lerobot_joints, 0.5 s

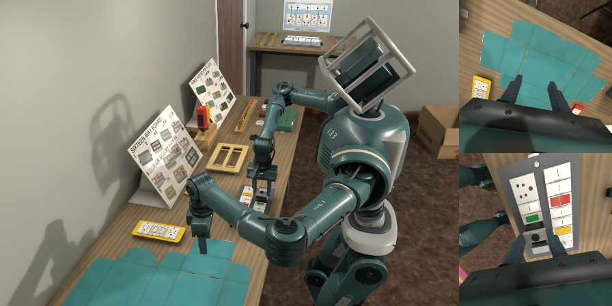R joints 85 32 -108 116 -103 74 -3, 355 -94 94, 0 -2 -100, 100 0 0, 44. L joints 96 65 -98 103 -88 87 -133, 444 333 211, -1 -1 -100, -16 99 -1, 53. Torso joints 467. Base. Camera 144 1129 1047, 23 -82 -53, -97 -26 -2
{"right_j1.pos": 85.1, "right_j2.pos": 31.7, "right_j3.pos": -108.4, "right_j4.pos": 116.3, "right_j5.pos": -103.3, "right_j6.pos": 74.3, "right_j7.pos": -2.6, "right_grip.pos": 40, "left_j1.pos": 95.6, "left_j2.pos": 65.4, "left_j3.pos": -97.7, "left_j4.pos": 103.3, "left_j5.pos": -87.5, "left_j6.pos": 87.0, "left_j7.pos": -133.3, "left_grip.pos": 48, "t1.pos": 467.4, "forward.pos": 0.0, "left.pos": 0.0, "turn_left.pos": 0.0}

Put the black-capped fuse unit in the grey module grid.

{"right_j1.pos": 84.4, "right_j2.pos": 31.2, "right_j3.pos": -108.3, "right_j4.pos": 116.0, "right_j5.pos": -103.9, "right_j6.pos": 73.7, "right_j7.pos": -2.4, "right_grip.pos": 27, "left_j1.pos": 95.6, "left_j2.pos": 65.4, "left_j3.pos": -97.6, "left_j4.pos": 103.3, "left_j5.pos": -87.5, "left_j6.pos": 87.0, "left_j7.pos": -133.3, "left_grip.pos": 47, "t1.pos": 467.4, "forward.pos": 0.1, "left.pos": -0.1, "turn_left.pos": 0.0}
